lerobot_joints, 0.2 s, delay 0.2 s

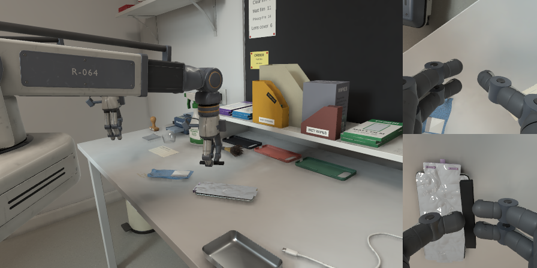R joints 39 82 84 0 -81 -33, 438 -487 827, 0 -1 -100, 99 -11 0, 7, tips 0 -13 129, 12 11 131, -12 11 130. L joints -32 89 165 0 -88 -138, 550 -143 889, 2 0 -100, 99 17 2, 15, tips 0 17 146, 12 -15 147, -12 -16 147. Torso joints 636. Camera -303 -602 1138, 94 18 -28, 17 -98 -6
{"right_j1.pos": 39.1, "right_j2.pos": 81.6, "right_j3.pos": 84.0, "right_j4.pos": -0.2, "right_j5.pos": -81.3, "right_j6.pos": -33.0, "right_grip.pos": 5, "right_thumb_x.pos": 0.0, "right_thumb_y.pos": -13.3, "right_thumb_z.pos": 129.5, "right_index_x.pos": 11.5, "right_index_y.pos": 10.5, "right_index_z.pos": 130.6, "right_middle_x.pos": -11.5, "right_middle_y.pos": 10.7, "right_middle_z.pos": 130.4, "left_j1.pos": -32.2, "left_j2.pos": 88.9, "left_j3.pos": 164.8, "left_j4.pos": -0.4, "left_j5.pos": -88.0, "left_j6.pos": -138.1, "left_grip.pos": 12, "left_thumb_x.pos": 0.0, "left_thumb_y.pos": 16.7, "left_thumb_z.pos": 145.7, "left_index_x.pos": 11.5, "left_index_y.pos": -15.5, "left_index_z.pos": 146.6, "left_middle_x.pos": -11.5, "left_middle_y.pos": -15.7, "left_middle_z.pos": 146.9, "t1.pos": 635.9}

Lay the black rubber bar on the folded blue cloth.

{"right_j1.pos": 27.4, "right_j2.pos": 81.3, "right_j3.pos": 63.0, "right_j4.pos": 0.1, "right_j5.pos": -81.3, "right_j6.pos": -37.7, "right_grip.pos": 0, "right_thumb_x.pos": 0.0, "right_thumb_y.pos": -10.7, "right_thumb_z.pos": 127.7, "right_index_x.pos": 11.5, "right_index_y.pos": 8.1, "right_index_z.pos": 129.6, "right_middle_x.pos": -11.5, "right_middle_y.pos": 8.4, "right_middle_z.pos": 129.4, "left_j1.pos": -32.2, "left_j2.pos": 88.9, "left_j3.pos": 164.8, "left_j4.pos": -0.3, "left_j5.pos": -88.0, "left_j6.pos": -138.1, "left_grip.pos": 12, "left_thumb_x.pos": 0.0, "left_thumb_y.pos": 16.5, "left_thumb_z.pos": 145.7, "left_index_x.pos": 11.5, "left_index_y.pos": -15.8, "left_index_z.pos": 146.7, "left_middle_x.pos": -11.5, "left_middle_y.pos": -15.8, "left_middle_z.pos": 147.1, "t1.pos": 635.9}
